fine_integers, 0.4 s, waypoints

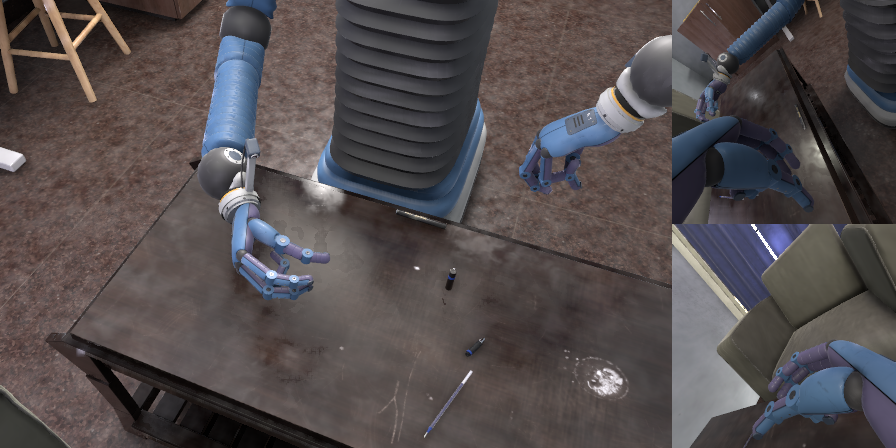R 787 58 146, 8 99 -14, 100 -8 0, 34, tips 15 12 144, 24 61 142, 6 61 142, -9 31 71. L 502 365 174, -6 15 -99, -26 95 16, 29, tips 15 -15 144, 24 -60 142, 6 -59 142, -9 -31 71. Camera 1203 262 807, -59 -23 -77, -37 93 0
78721,5842,14567,-13766,-12616,-11970,3409,1514,1187,14444,2398,6109,14242,592,6081,14225,-853,3124,7066,50220,36539,17421,4183,-30621,-2478,2920,1513,-1518,14449,2399,-5951,14232,581,-5925,14224,-853,-3125,7066

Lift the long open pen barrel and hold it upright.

78686,5953,14339,-13729,-12572,-11992,1626,1513,2721,14515,2295,5338,14087,591,5367,14023,-853,3174,6866,50293,31764,14900,-2183,-31198,-2444,646,1517,-2890,14470,2290,-5423,14074,631,-5417,14016,-853,-3175,6866
